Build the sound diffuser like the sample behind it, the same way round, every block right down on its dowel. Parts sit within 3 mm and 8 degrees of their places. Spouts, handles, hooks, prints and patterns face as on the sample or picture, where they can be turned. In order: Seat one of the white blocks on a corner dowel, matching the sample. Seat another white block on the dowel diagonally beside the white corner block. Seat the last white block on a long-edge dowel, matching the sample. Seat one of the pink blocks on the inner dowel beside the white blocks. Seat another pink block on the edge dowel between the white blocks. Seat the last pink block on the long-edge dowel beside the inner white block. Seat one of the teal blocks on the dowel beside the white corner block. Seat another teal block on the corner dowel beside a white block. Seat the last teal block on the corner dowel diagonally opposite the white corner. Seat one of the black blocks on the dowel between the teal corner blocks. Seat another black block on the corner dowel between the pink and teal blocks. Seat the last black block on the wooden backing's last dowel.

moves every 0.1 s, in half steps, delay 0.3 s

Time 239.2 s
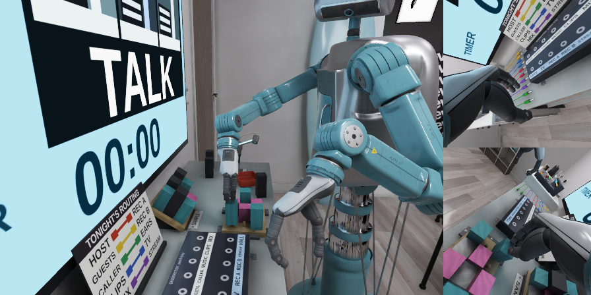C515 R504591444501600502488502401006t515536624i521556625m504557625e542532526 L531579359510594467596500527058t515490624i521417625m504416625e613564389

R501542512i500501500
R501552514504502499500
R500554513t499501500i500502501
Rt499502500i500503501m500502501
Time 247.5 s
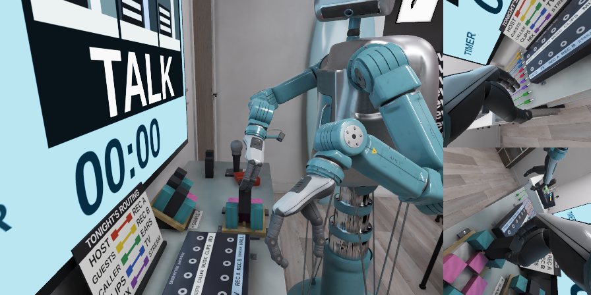C515 R514582442469595501494499400030t515523624i520568625m504568625e540533536 L531579359510594467596500527058t515490624i521417625m504416625e613564389

R500524500
R500518500
R501516502
R501516504
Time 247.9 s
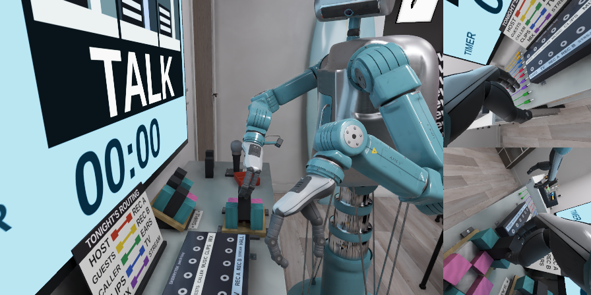C515 R514587442470595501494500400030t515523624i520568625m504568625e541535536 L531579359510594467596500527058t515490624i521417625m504416625e613564389

R501516504
R500514503
R501514502500502500500
R501516502500504500500
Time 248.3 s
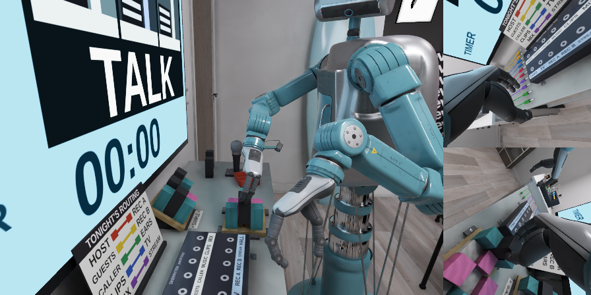C515 R514590443470595501494500400030t515523624i520568625m504568625e542536536 L531579359510594467596500527058t515490624i521417625m504416625e613564389

hold
R500514503i500480494m500489496
hold
hold
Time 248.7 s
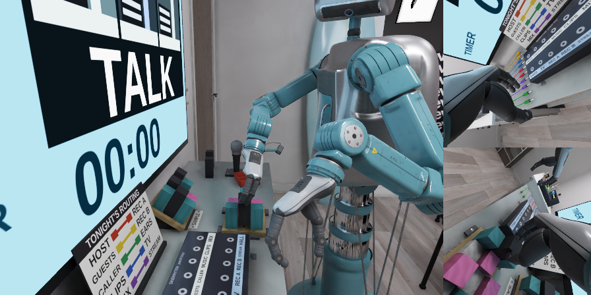C515 R514592443470595501492499400030t513523624i520568625m504568625e543538536 L531579359510594467596500527058t515490624i521417625m504416625e613564389

R500510503t502516496i500490497m501494498
R500506503500500500500t500501500i499500500m501500500
R500504503t500499500i500501500m500501500
R498498501500500497500t500499500i500502500m500502500
R496472501500502487500t500499500i500502500m500502500
R490448500500502480500t500498500i500502500m500502500
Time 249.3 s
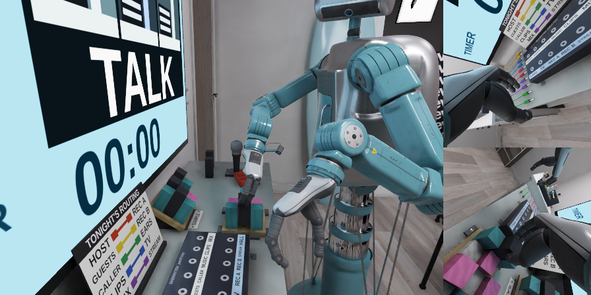C515 R514592443469595501492498400033t513521624i520569625m504569625e543538536 L531579359510594467596500527058t515490624i521417625m504416625e613564389

R493458500499502486500t500496500i500503500m500503500
R499482498t501498500
Rt502500500
hold
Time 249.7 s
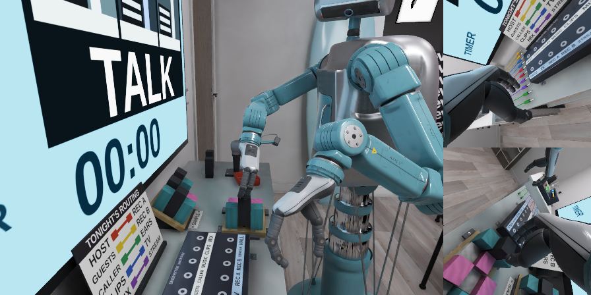C515 R513585443478598501491499400037t512519624i521571625m504572625e541535536 L531579359510594467596500527058t515490624i521417625m504416625e613564389

Rt502502500
R500502500500500497500t501507500i501494500m500494500
R498502501501500492500t501512500i501488500m500489500
R498502501500502490500t500512500i500487500m500488500
R497500500500502490500t500511500m500489500
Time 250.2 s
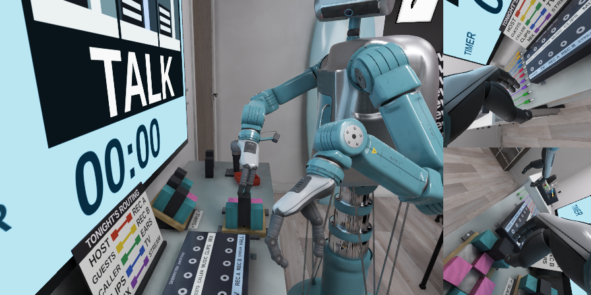C515 R513584443479598501491499400040t514519624i521573625m504574625e541534536 L531579359510594467596500527058t515490624i521417625m504416625e613564389

R497502500500502490500t500504500i500494500m500495500
R497502500502502489500t500504500m500496500
R500502500500502487500t500501500m500499500
R500500500499500488500t500501499i500498499m500498499
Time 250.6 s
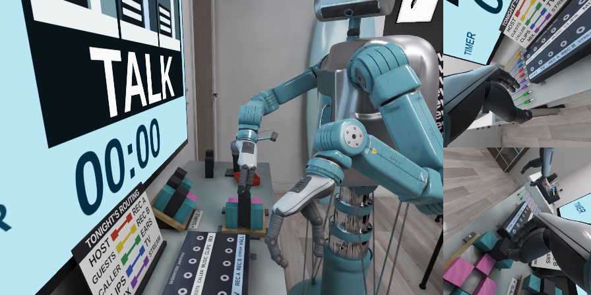C515 R513585443485599502490500401014t515532625i521560626m504561625e541534535 L531579359510594467596500527058t515490624i521417625m504416625e613564389

R497502500500500490500t500501500m500499500
R497502500500502490500t500502500i499500500
R499502498500502490500i500501500e498492491
R498502501500502487500
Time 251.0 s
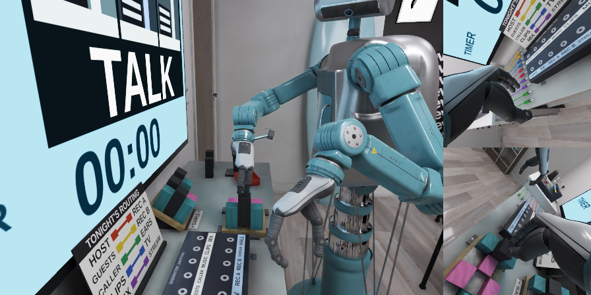C515 R513585443494600502489501401008t515535624i521557626m504558625e541534533 L531579359510594467596500527058t515490624i521417625m504416625e613564389

R498504501e496490495
R498510501e496492498
R500518503502500499500e499498498
R502530506e504508499
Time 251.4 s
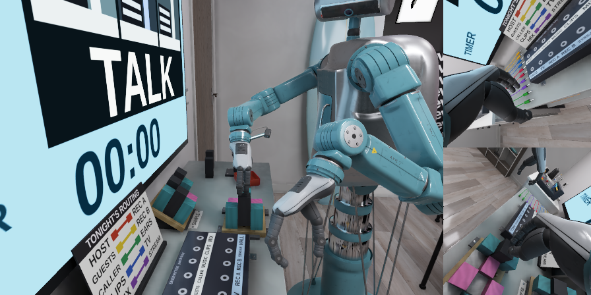C515 R513586443502600502488502401006t515536624i521557625m504557625e541532531 L531579359510594467596500527058t515490624i521417625m504416625e613564389

R503542510
R501552512
R500554513504500499500t499501500i500500501
Rm501503502
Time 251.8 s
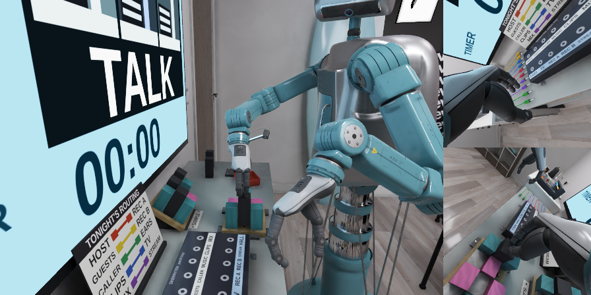C515 R513587443503600502488502401005t516536624i521556625m504556625e541532531 L531579359510594467596500527058t515490624i521417625m504416625e613564389

R501542512i500501501
hold
Rm500503502
R501536512t499496501i500505501m500507502
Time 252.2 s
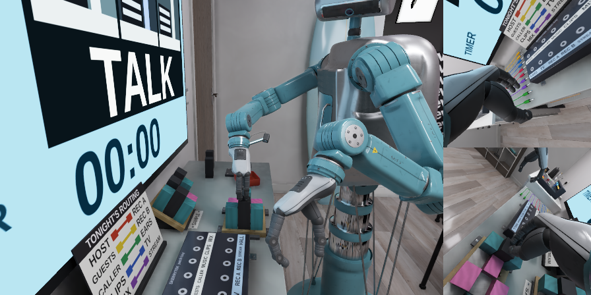C515 R513590443503600501488501401003t515538624i521555625m504555625e541533531 L531579359510594467596500527058t515490624i521417625m504416625e613564390

R500508507503500500500t499489501i500512501m500514502
R500480503500500500500t499480501i500520501m500518501
R496466508t499473499i499527499m500525500
R494466522500500503500t500480499i500520499m500520499
R487480552501498504500t501489499i500509499m500511499
R479490576500498507500t501497500i501501500m500502500
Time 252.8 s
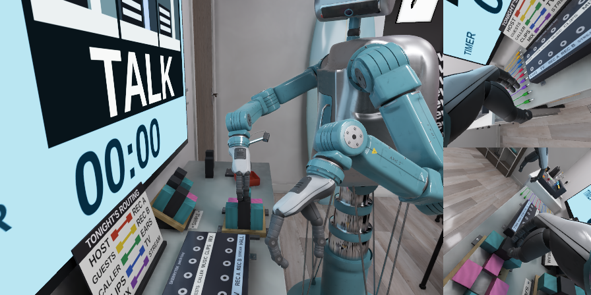C515 R513589444503600502488502401023t515528625i521566626m505567626e541533532 L531579359510594467596500527058t515490624i521417625m504416625e613564389

R475496594500498507500e493494588
R476500601500498507500e500492593
R473500603502498509500
R473502603500498510500
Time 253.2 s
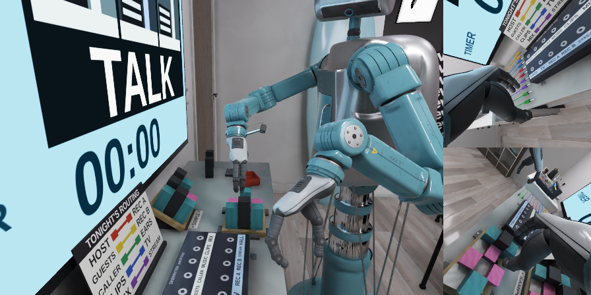C515 R510584453500600501489501401060t515510624i521584625m505585625e539531542 L531579359510594467596500527058t515490624i521417625m504416625e613564389

R473502603500498510500
R474502605502498509500
R473502603503498510500
R474504602501498512500
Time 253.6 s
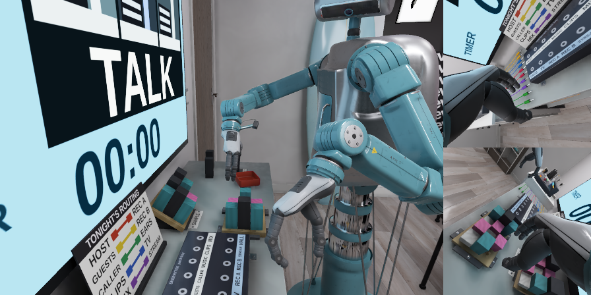C515 R505583474493600501490501401059t515510624i521583625m505584625e540530561 L531579359510594467596500527058t515490624i521417625m504416625e613564389

R474504602500498510500
R474504605502496509500e531488564
R473502603500496510500e532486559
R473502603501498512500
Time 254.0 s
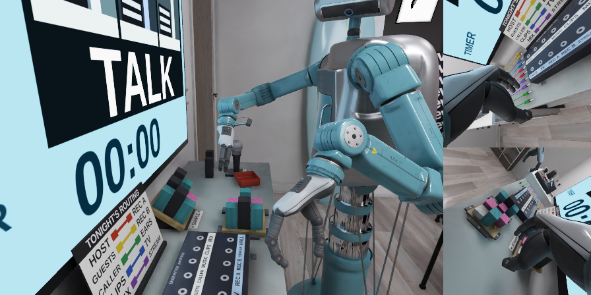C515 R499584496485599502491501400059t515510624i521583625m505584625e546530578 L531579359510594467596500527058t515490624i521417625m504416625e613564389

R474504605501500512500
R474504605502498509500
R473504603502498509500
R473506603500498510500
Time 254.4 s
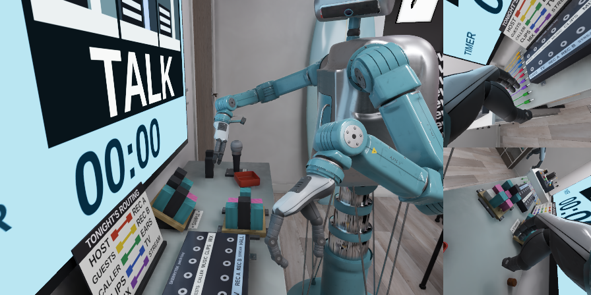C515 R493584518478597501494500400059t515510624i521583625m505584625e553528590 L531579359510594467596500527058t515490624i521417625m504416625e613564389

R475510599500498510500
R477512592500498507500
R481516574502498506500
R488520554501500504500e506500505
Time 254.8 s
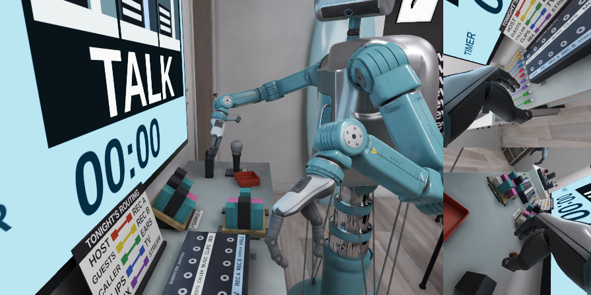C515 R488585540471596501495500400059t515510624i521583625m505584625e561528598 L531579359510594467596500527058t515490624i521417625m504416625e613564389

R493514528
R497504510501500502500
hold
hold
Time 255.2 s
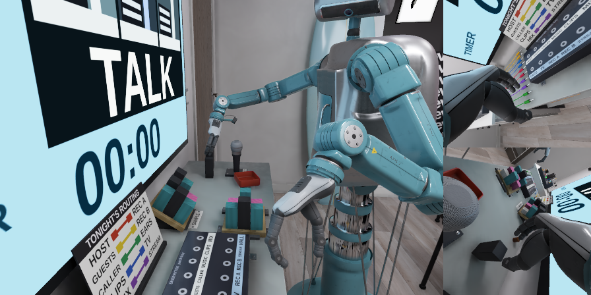C515 R484587555467594501496500400059t515510624i521583625m505584625e564529600 L531579359510594467596500527058t515490624i521417625m504416625e613564389

hold
R500522500500502500500t500507500i500494500m500495500
R502544499t500512500i500488500m500489500
R503552500500502500500t500512500i500488500m500488500
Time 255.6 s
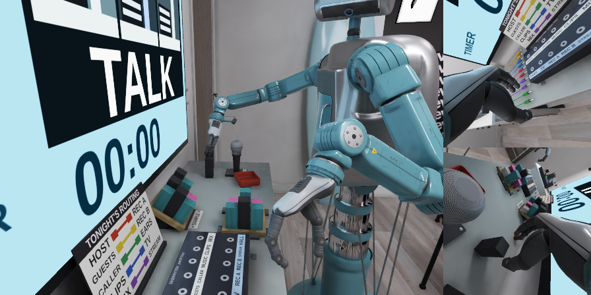C515 R483589557466594501496500400059t515510624i521583625m505584625e564528600 L531579359510594467596500527058t515490624i521417625m504416625e613564389

R503542500t500511500i500489500m500488500
R502526499t500509500i500489500m500488500
Rt500501500i499499500m500499500
R501506502t502514497i499493498m500498498
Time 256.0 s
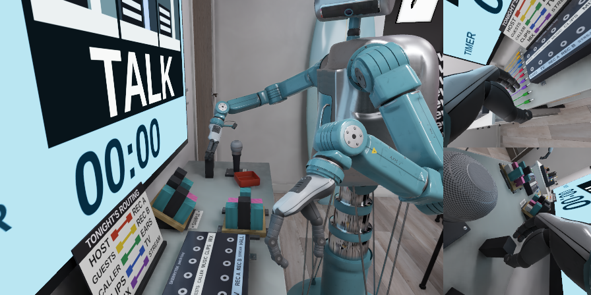C515 R484596557466594502495500400039t515520624i521573625m505574625e564532599 L531579359510594467596500527058t515490624i521417625m504416625e613564389

R500508503t503526492i499487496m500495497
R501506502500500500500t503528491i500484495m500492497
Rt503529490i499480494m500488497
Ri499480494
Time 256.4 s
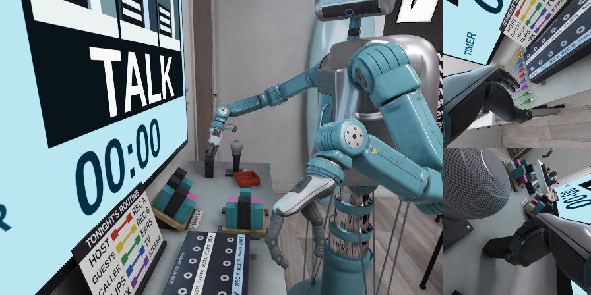C515 R484599557466594502495500400032t515522625i521569625m504570625e564533598 L531579359510594467596500527058t515490624i521417625m504416625e613564389

hold
hold
R500486500
R502466499
